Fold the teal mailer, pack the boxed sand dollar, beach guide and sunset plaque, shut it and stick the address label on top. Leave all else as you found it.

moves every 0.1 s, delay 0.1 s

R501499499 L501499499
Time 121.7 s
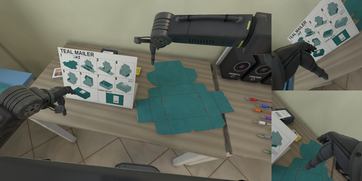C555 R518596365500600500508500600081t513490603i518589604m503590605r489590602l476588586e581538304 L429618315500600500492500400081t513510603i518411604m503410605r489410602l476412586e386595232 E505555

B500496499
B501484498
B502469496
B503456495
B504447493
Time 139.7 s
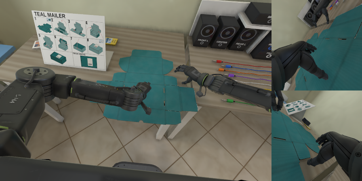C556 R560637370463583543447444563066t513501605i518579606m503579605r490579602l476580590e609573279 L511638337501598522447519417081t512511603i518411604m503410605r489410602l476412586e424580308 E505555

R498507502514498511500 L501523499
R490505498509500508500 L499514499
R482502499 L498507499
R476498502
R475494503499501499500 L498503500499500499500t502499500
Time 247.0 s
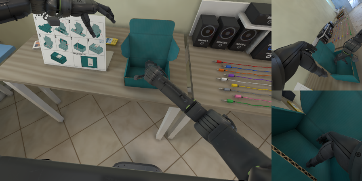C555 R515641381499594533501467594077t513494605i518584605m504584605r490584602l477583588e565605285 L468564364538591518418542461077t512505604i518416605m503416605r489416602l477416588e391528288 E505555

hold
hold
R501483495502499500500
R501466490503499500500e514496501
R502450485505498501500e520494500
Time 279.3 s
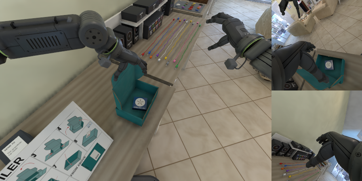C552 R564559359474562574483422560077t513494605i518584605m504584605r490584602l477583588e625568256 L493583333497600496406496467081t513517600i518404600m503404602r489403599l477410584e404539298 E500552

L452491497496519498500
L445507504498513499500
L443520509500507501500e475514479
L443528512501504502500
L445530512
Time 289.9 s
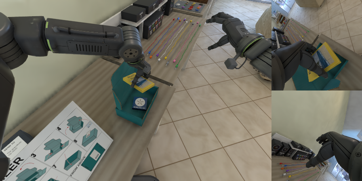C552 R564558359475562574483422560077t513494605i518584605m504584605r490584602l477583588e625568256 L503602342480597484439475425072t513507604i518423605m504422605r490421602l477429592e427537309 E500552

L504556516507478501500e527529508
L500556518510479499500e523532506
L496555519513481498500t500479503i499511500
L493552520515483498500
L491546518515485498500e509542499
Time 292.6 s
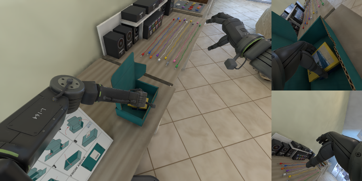C552 R564559359475562574483422560077t513494605i518584605m504584605r490584602l477583588e625568255 L503663357487599504484501401072t513508604i518424605m503423606r489421602l477429592e445580307 E500552

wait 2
Lt499490502i500505500m500505500r500502500
Lt501500500i501500500m500500501r500500501
Lt500501500i500499500m500499500r500499500l500499500
Lt500501500i500498500m500498500r500498500l500498500
Lt500501500i500498500m500498500r500497500l500497500
Lt500501499i500497500m500497500r500497500l500497500
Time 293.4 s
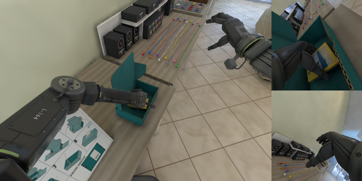C552 R564559359475562574483422560077t513494605i518584605m504584605r490584602l477583588e625568256 L503664357487599504484502401077t513510603i518422605m503421606r489420603l477427592e445580307 E500552

Lt500507496i500491500m500487499r500491499l500490496
Lt500507496i500491499r500491499l500488494
Lt500504498i500490498l500488494
Lt501500500i500496498m500498499
Lt501497502
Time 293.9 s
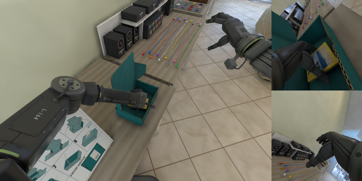C552 R564559359475562574483422560077t513494605i518584605m504584605r490584602l477583588e625568255 L503664357487599504484502401081t513517600i518412605m503408605r489409602l477414587e445580307 E500552

Lt501496503i500498499
hold
Lt499498501
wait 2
L499499499
hold
L499490499
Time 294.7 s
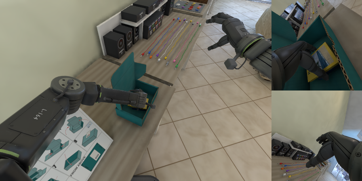C552 R564559359475562574483422560077t513494605i518584605m504584605r490584602l477583588e625568255 L503664357487599504484502401081t513512603i518413605m503409604r489409602l477411585e445580307 E500552

L499476499
L499461499
L499450499e487468509
L501442496501503501500e486462509
L503437492502507501500e486459508
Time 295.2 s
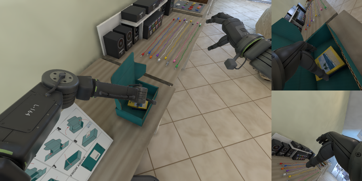C552 R564559359475562574483422560077t513494605i518584605m504584605r490584602l477583588e625568255 L503652357487599504484502401081t513512603i518413605m503409604r489409602l477411585e441573309 E500552

L507436487503512502500e487458506
L510437483504516502500
L513438479505520502500
L514439478506521502500
L511439479506521502500e488459497
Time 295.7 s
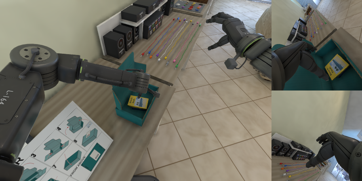C552 R564558359474562574483422560077t513494605i518584605m504584605r490584602l477583588e625568255 L507624352486598512465507406081t513512603i518413605m503409604r489409602l477411585e434555312 E500552

L507439481506520502500
L496441485506518501500
L483443490505515499500
L469449498504511497500e455471480
L458457504503506495500
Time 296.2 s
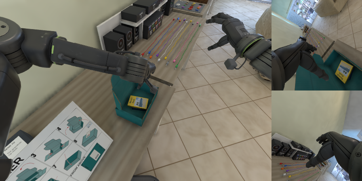C552 R564559359474562574483422559077t513494605i518584605m504584605r490584602l477583588e624568256 L508598345490596526440514422081t513512603i518413605m503409604r489409602l477411585e425538308 E500552

L451465510502502494500
L447472513501500494500
L444477516500498494500
L443479517500497493500e455501466
L442480517500496493500e459501465
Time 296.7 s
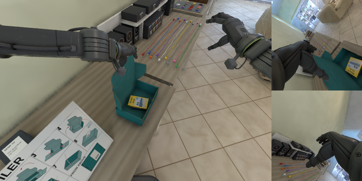C552 R564558359474562574482422560077t513494605i518584605m504584605r490584602l477583588e625568256 L488582349499596529438522425081t513512603i518413605m503409604r489409602l477411585e402533296 E500552

L442481517500496493500
L442481517500496493500
L442481518500496493500
L442481517500496493500
L443481517500496494500
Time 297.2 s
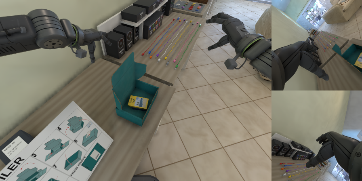C552 R564559359474562574482422559077t513494605i518584605m504584605r490584602l477583588e625568256 L462574358509595529445529422081t513512603i518413605m503409604r489409602l477411585e386535280 E500552

L443481517500496494500e486504479
L444481517500496494500
L455485513500496495500
L474491507
L490497502500499499500
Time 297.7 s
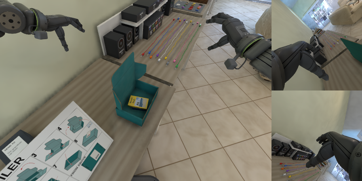C552 R564559359475562574482422560077t513494605i518584605m504584605r490584602l477583588e625568256 L438566365516594530453534419081t513512603i518413605m503409604r489409602l477411585e380538270 E500552

hold
hold
hold
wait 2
L502499498
hold
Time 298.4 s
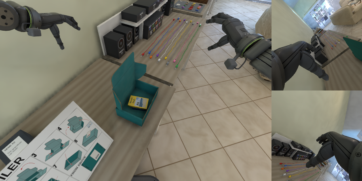C552 R564559359475562574482422560077t513494605i518584605m504584605r490584602l477583588e625568256 L435565366517594530454534418081t513512603i518413605m503409604r489409602l477411585e379538270 E500552

hold
hold
hold
B499500502
B498501506
B495502513
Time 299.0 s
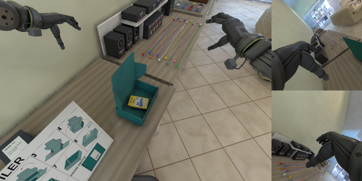C552 R564559359475562574482422560077t513494605i518584605m504584605r490584602l477583588e625568255 L436565366517594530454534418081t513512603i518413605m503409604r489409602l477411585e379538270 E500552

B492503520
B489504527
B487505533
B485506539
B483506546
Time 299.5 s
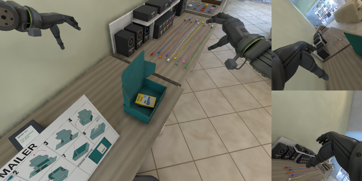C552 R564559359475562574482422560077t513494605i518584605m504584605r490584602l477583588e625568255 L436565366517594530454534418081t513512603i518413605m503409604r489409602l477411585e379538269 E500552

B480507552
B478508557
B476508561
B474509566
B473509570
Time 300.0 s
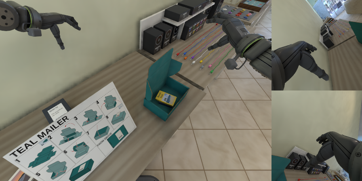C552 R564559359475562574482422560077t513494605i518584605m504584605r490584602l477583588e625568255 L436565366517594530454534418081t513512603i518413605m503409604r489409602l477411585e379538269 E500552

B472510574
B470510577
B469510580
B468510582
B467511583
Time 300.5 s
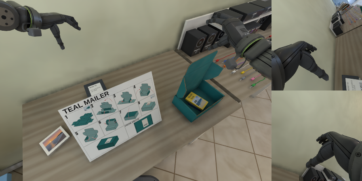C552 R564559359475562574482422560077t513494605i518584605m504584605r490584602l477583588e625568255 L436565366517594529454534418081t513512603i518413605m503409604r489409602l477411585e379538269 E500552

B467511584
B467510585
B467510584
B468511583
B468511582
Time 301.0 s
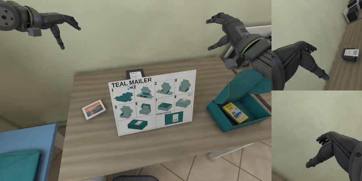C552 R564559359475562574482422560077t513494605i518584605m504584605r490584602l477583588e626568255 L436565366517594530454534418081t513512603i518413605m503409604r489409602l477411585e380538270 E500552

B469510581
B470510578
B471510574
L502499499 B472509571
B474508567
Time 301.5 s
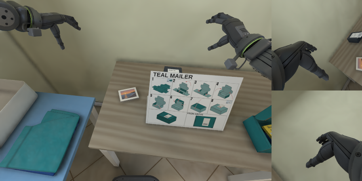C552 R564558359475562574482422560077t513494605i518584605m504584605r490584602l477583588e626568256 L436565366517594530454534418081t513512603i518413605m503409604r489409602l477411585e380538270 E500552

B476508563
B478508558
B480507553
B482507547
B484506540
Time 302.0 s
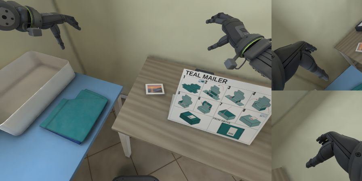C552 R564559359475562574482422560077t513494605i518584605m504584605r490584602l477583588e625568256 L436565366517594530454534418081t513512603i518413605m503409604r489409602l477411585e380538270 E500552

B486505534
B489504528
B492503522
B495502515
B497501508
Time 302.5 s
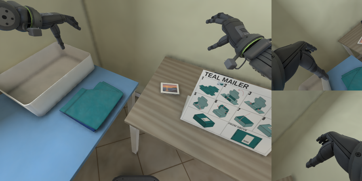C552 R564558359475562574482422559077t513494605i518584605m504584605r490584602l477583588e625568257 L436565366517594530454534418081t513512603i518413605m503409604r489409602l477411585e379538270 E500552

hold
hold
hold
hold
hold
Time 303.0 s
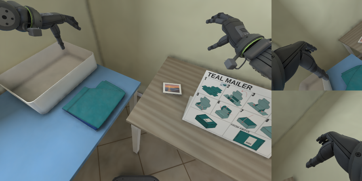C552 R564559359475562574483422560077t513494605i518584605m504584605r490584602l477583588e625568256 L436565366517594530454534418081t513512603i518413605m503409604r489409602l477411585e379538270 E500552

R497515504496502499500t500498499i500503500m500503500r500503500l500503499
R494532510491504499500t500492497i500508497m500509499r500508498l500503498
R491546516487505499500t500487494i500512494m500514495r500513495l500511492
R490552519485506499500t500484492i500512492m500515493r500515492l499514489
R489554519484506498500t498489494m500511494r500510494l499512491
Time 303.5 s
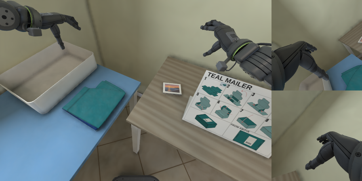C552 R562568362478569569484427567081t513488602i518590604m504592603r490592601l477588586e623573260 L436565366517594530454534418081t513512603i518413605m503409604r489409602l477411585e379538270 E500552

R489554518484507498500t499494496i500507494r500506496l500505496
R489554518484507498500t500498498l500502498
R490555517483507498500
R491556517483507498500i500501500
R492556516483507498500e475516525
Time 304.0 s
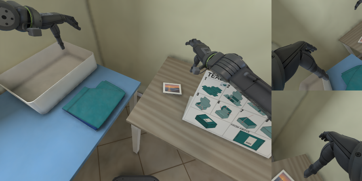C552 R558594371486585551490447584081t512477596i518602596m504603598r490603594l476599576e613585271 L436565366517594530454534418081t513512603i518413605m503409604r489409602l477411585e379538270 E500552

R492556515482507498500
R493556514482508498500
R494556512481508498500
R494556511481508498500
R495557510480508497500
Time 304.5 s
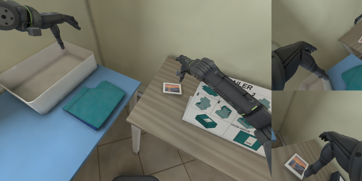C552 R555620377493596527499473596081t512477596i518602596m504603598r490603594l476600576e601592281 L436565366517594530454534418081t513512603i518413605m503409604r489409602l477411585e379538270 E500552

R495558510480508497500
R496554508481508498500
R497545507485507498500
R498528504491505499500
R499512501496502499500
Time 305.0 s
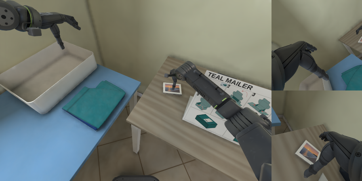C552 R553645381498600497511503599081t512477596i518602596m504603598r490603594l476600576e585596290 L436565366517594530454534418081t513512603i518413605m503409604r489409602l477411585e380538269 E500552

hold
hold
hold
R501499499
hold
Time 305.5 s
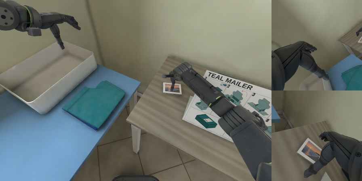C552 R552648381499600493513507599081t512477596i518602596m504603598r490603594l476600576e582596292 L436565366517594530454534418081t513512603i518413605m503409604r489409602l477411585e379538269 E500552

hold
R500500500
hold
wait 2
Rt494500501
Rt494506504
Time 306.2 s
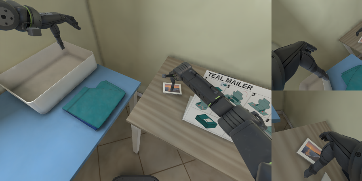C552 R552649381499600493513507599081t512477596i518602596m504603598r490603594l476600576e582596292 L436565366517594530454534418081t513512603i518413605m503409604r489409602l477411585e380538269 E500552

Rt493507504
Rt490507502
Rt491504500
hold
hold
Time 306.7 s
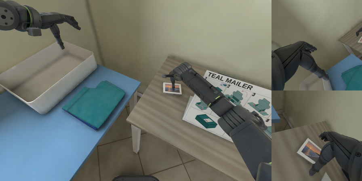C552 R552649381499600494513507599081t498484599i518602596m504603598r490603594l476600576e582596292 L436565366517594530454534418081t513512603i518413605m503409604r489409602l477411585e379538269 E500552

hold
hold
R504509503
R507520507
R510530511
R511533512500501500500
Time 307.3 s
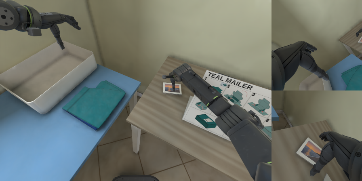C552 R554653383499600493513507599081t497485599i518602596m504603598r490603594l476600576e580596293 L436565366517594530454534418081t513512603i518413605m503409604r489409602l477411585e379538270 E500552

R508532509
R505529505
R503526502
R502522500
R501514499
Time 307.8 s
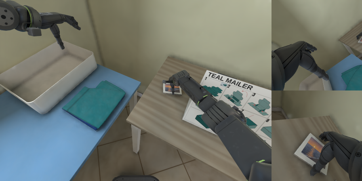C552 R556667387499600493513507599081t497485599i518602596m504603598r490603594l476600576e570596297 L436565366517594530454534418081t513512603i518413605m503409604r489409602l477411585e380538269 E500552

hold
hold
hold
hold
Rt500506502
Rt502510503
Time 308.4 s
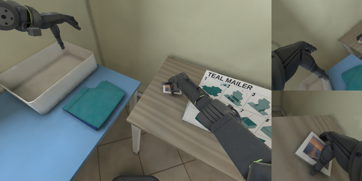C552 R556670387499600494513506599081t497485599i518602596m503603597r490603594l476600576e566596298 L436565366517594530454534418081t513512603i518413605m503409604r489409602l477411585e380538270 E500552

Rt503514504
Rt503519505
hold
Rt501512503
Rt501507501i500498501
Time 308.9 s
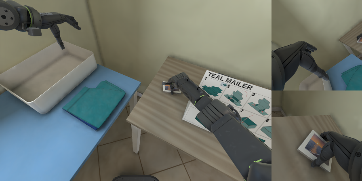C552 R556670387499600494513506599081t499502604i518603596m503603597r490603594l476600576e566596298 L436565366517594530454534418081t513512603i518413605m503409604r489409602l477411585e380538270 E500552

Rt501507501i500497502
hold
Rt501506501
hold
Rm500501499
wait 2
R501498498
R501495498
R501487498
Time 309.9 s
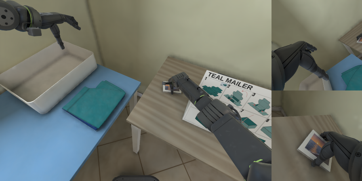C552 R556669387499600493513507599081t499503604i518604595m503604596r490603594l476600576e566596298 L436565366517594530454534418081t513512603i518413605m503409604r489409602l477411585e380538270 E500552

R501478498
R500473498e519495497
R501474498e516494499
R501482498e509495500
hold
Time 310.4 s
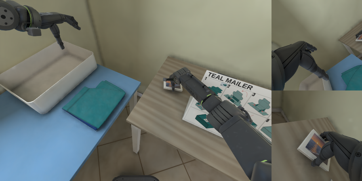C552 R556660387499600493513507599081t500503604i518604595m503604596r490603594l476600576e573595296 L436565366517594530454534418081t513512603i518413605m503409604r489409602l477411585e379538269 E500552

hold
R500498499
hold
R500496499
R500485498
R500469498501499500500
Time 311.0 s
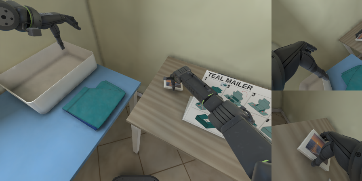C552 R556659387499600493513507599081t500503604i518604595m503604596r490603594l476600576e575595296 L436565366517594530454534418081t513512603i518413605m503409604r489409602l477411585e379538269 E500552

R500453496502495501500
R500442494503490501500
R500435491505484502500
R499432489506480502500e534481492
R499431488506478503500e532478493
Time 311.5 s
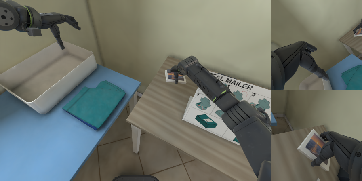C552 R556639386499600497503503600081t500503604i518604595m503604596r490603594l476600576e585592293 L436565366517594530454534418081t513512603i518413605m503409604r489409602l477411585e379538269 E500552

R499431489506478503500
R498431489507478503500
R498432489507477503500
R498433487507477503500
R498435484507477504500
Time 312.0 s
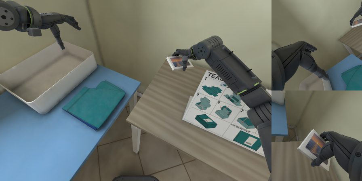C552 R555609381494600506470492595081t500503604i518604595m503604596r490603594l476600576e598582291 L436565366517594530454534418081t513512603i518413605m503409604r489409602l477411585e379538269 E500552

R496442475507478504500
R493450466507477503500
R490461454507477503500
R488471446506478503500
R488479446505480503500
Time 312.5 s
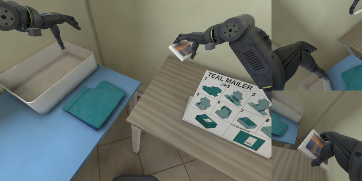C552 R552585370486598514440480577081t500503604i518604595m503604596r490603594l476600576e606576286 L436565366517594530454534418081t513512603i518413605m503409604r489409602l477411585e379538269 E500552

R489485454504484503500e518496478
R493491471502490502500
R496496486501495501500
hold
hold
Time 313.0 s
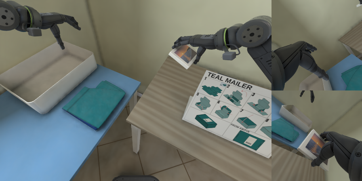C552 R548578353480597517425474561081t500503604i518604595m503604596r490603594l476600576e613574278 L436565366517594530454534418081t513512603i518413605m503409604r489409602l477411585e379538270 E500552

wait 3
R500499498
R500499498
hold
hold
B500499500
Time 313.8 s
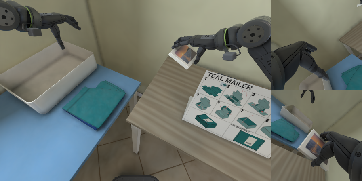C552 R548579353480597517425474561081t500503604i518604595m503604596r490603594l476600576e613574278 L436565366517594530454534418081t513512603i518413605m503409604r489409602l477411585e379538270 E500552

B498495498
B496489496
B494482494
B493476492
B491471490
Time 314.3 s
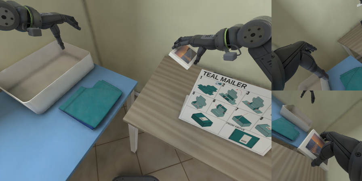C552 R548578352480597517425474561081t500503604i518604595m503604596r490603594l476600576e613574278 L436565366517594530454534418081t513512603i518413605m503409604r489409602l477411585e379538269 E500552

B489466488
B486461486
B485456484
B484451483
B482447482
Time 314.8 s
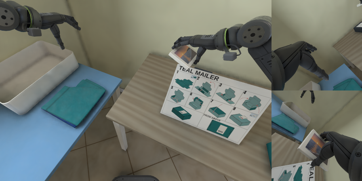C552 R548578352480597517425474561081t500503604i518604595m503604596r490603594l476600576e611574279 L436565366517594530454534418081t513512603i518413605m503409604r489409602l477411585e377538269 E500552

B481444480
B480441479
B479437478
B478435477
B477433476
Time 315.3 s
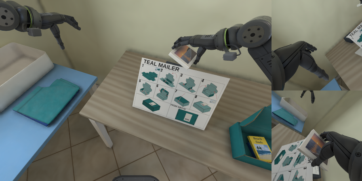C552 R548578352480597517425474561081t500503604i518604595m503604596r490603594l476600576e610574279 L436565366517594530454534418081t513512603i518413605m503409604r489409602l477411585e376538269 E500552

B476432476
B476431476
B476431476
B476431476
B477431476
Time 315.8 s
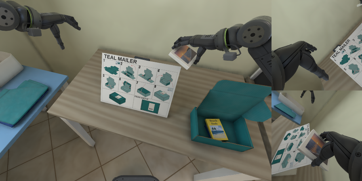C552 R548578353480597517425474561081t500503604i518604595m503604596r490603594l476600576e609574280 L436565366517594530454534418081t513512603i518413605m503409604r489409602l477411585e375538269 E500552

B477433476
B477435477
B478437478
B480439478
B481442479
